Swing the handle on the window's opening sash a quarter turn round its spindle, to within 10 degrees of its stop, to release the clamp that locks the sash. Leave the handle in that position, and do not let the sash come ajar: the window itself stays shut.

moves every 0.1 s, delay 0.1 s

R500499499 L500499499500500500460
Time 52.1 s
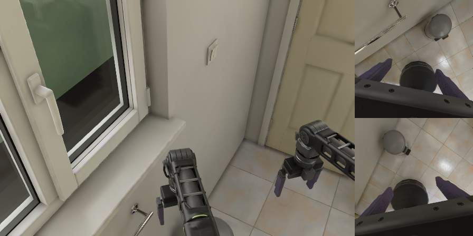C542 R599745430500600500597500526110e633672353 L504745405500600500597500526110e519670322

L498492498502499501460
L495481497504498503460
L490468495506496505500
L486458494509494507465
L485452493510494508500
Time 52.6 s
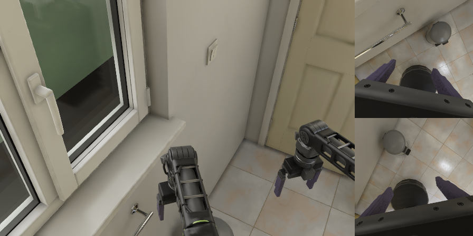C542 R599745430500600500597500526110e633672353 L499732404493599509595504532083e518667313

L484450493510493509500
L483450493511493509500e501493476
L483451493511493509500e505493478
L484451492511493509500e507495481
L483451492511493509500e507496483
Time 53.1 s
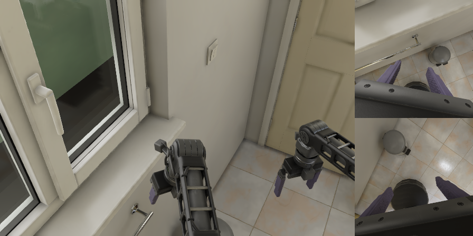C542 R599745430500600500597500526110e633672353 L490705400475593528588511545066e518663300

L482450492511493509500e505497484
L482450491512492510500e504497486
L482450491512492510500e502498487
L482451491512492510500e500499489
L481452491512492510500e499499490
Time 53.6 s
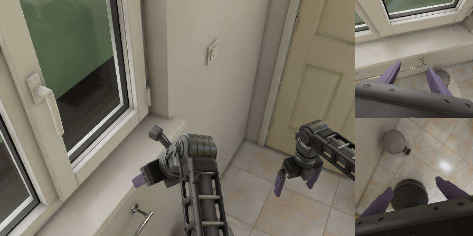C542 R599745430500600500597500526110e633672353 L479678396455578542579513561066e519662292

L482452491512492511500e503499491
L482453490512492511500e513498492
L482454490513492510500e525496494
L482455489513492510500e532496496
L481456489513492510500e528497499
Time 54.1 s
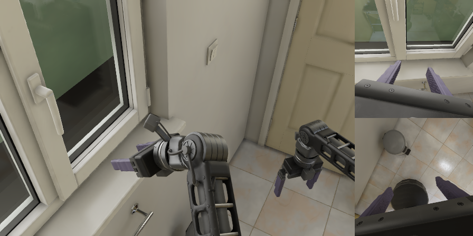C542 R599745430500600500597500526110e633672353 L469652391435557550566510574066e528661288

L482457489513492511500e519499499
L481459489512492511500e513499499
L483463490511493509500e510499501
L486469491510493508500e508500501
L489476492508495507500e507501501
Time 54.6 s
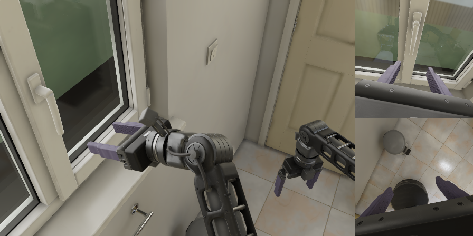C542 R599745430500600500597500526110e633672353 L459632386420533550554503584066e535660288

L492482494506496505500e506501501
L496489496504498503500
hold
L500499498
hold
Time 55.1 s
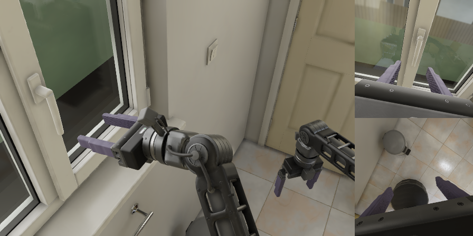C542 R599745430500600500597500526110e633672353 L457627385417526549551500586066e536660288

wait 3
L501499498
L501499497
hold
hold
L498500500
L491504506
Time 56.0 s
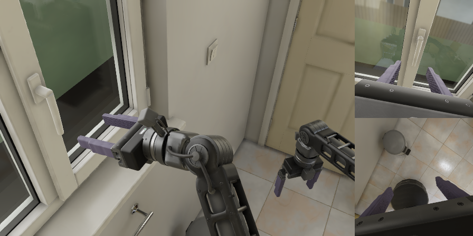C542 R599745430500600500597500526110e633672353 L457627385417526549551500586066e536660288

L481508512
L471512518
L465514522501500500500
L463514524
L463512523
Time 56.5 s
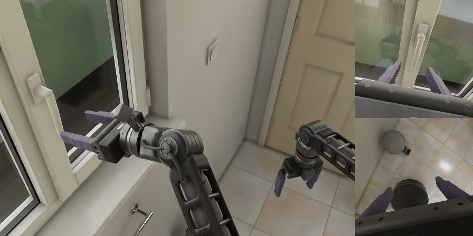C542 R599745430500600500597500526110e633672353 L441634396417526548550500586066e529661298

L468510519
L475508514
L483505510
L488503507
L494501503
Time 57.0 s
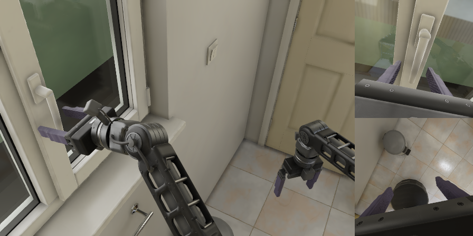C542 R599745430500600500597500526110e633672353 L428638404417526549550500586066e523665310

hold
hold
hold
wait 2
L501499499500499500460
L501499499500499500460
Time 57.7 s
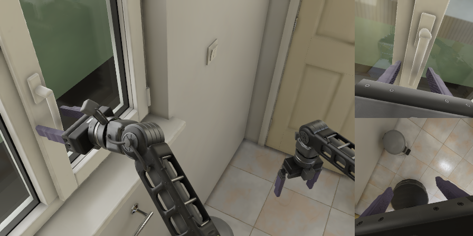C542 R599745430500600500597500526110e633672353 L427638404417526549550500586066e523665310

L501500499500500500460
hold
L500499498500500500460
L501499498500500500460
L501500498500500500460
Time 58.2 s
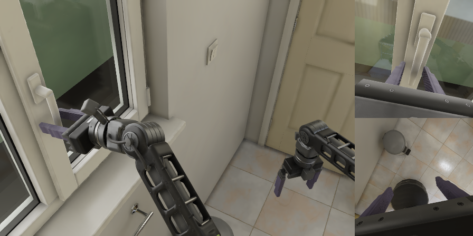C542 R599745430500600500597500526110e633672353 L427638404416526548550500587037e523665311

hold
hold
hold
hold
L500499497
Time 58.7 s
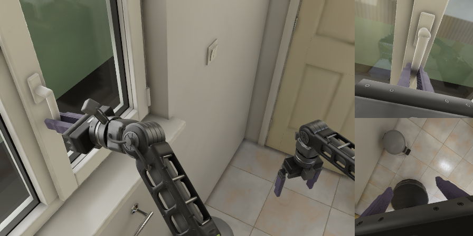C542 R599745430500600500597500526110e633672353 L427638404417526549550500586017e523665310

L501498499502500499500
L503498503506500497500
L505498507512500494500
L507497512518500490500
L510496516520501489500
L512495520521502489500
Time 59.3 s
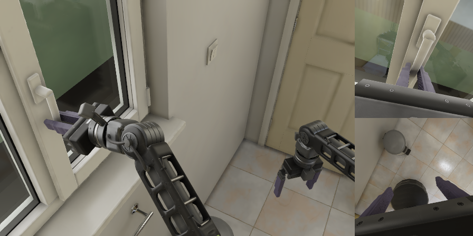C542 R599745430500600500597500526110e633672353 L428638405418526551547482586021e523665311

L514493524522502489500
L514491525522502489500
L514489525522503489500
L513487523522503490500
R501501501 L512485522522503491500
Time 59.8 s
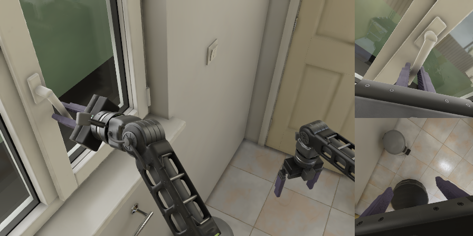C542 R599745430500600500597500526110e633672353 L431636412422524558540448575020e523666313

L511483520522502491500
L510482519522502491500
L509480518521502492500
L508479516521502492500
L508478515522502492500
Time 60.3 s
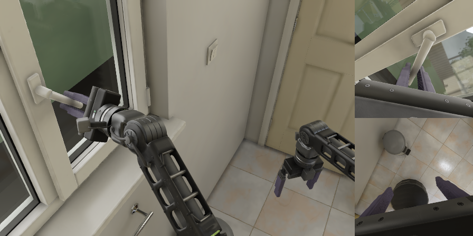C542 R599745430500600500597500526110e633672353 L435632417426519565528422555019e523667315

L506477513522501492500
L505477512522501491500
L504476510523501492500
L503476508523501492500
L502475507522500492500
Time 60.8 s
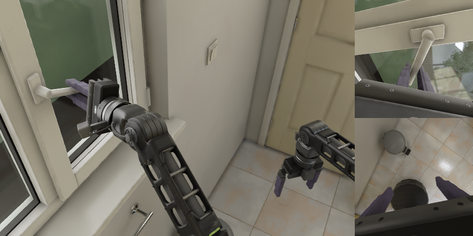C542 R599745430500600500597500526110e633672353 L437625421429511569513405528019e523667317

L501475505522500492500
L500474504523500492500
L499474502523500491500
L499476501521500492500
L498478500518499494500
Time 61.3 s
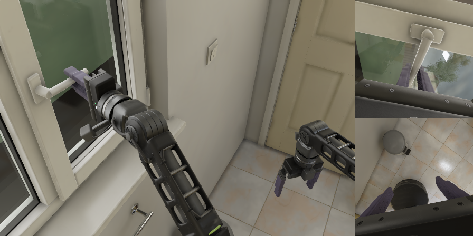C542 R599745430500600500597500526110e633672353 L438618423430502571496400499018e523668319

L498481499514499496500
hold
hold
L498486499508500500540
L498486499508500500540
L497486499508499500540
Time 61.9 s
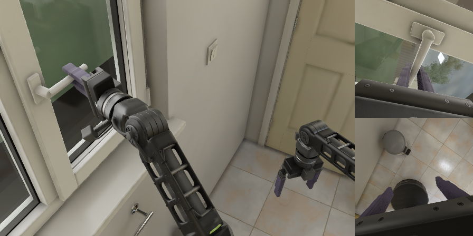C542 R599745430500600500597500526110e633672353 L438617423430501571492401493019e523668319

L497486499508499500540
L498486499507500500540
L498492499505500500534
hold
hold
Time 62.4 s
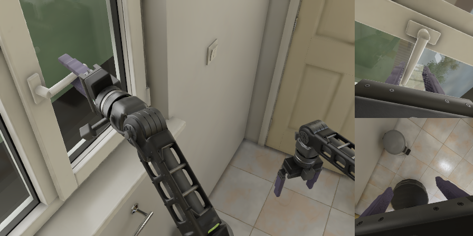C542 R599745430500600500597500526110e633672353 L437614423429497571492401487056e522669320

hold
hold
L503499497
L510499491
L517499482
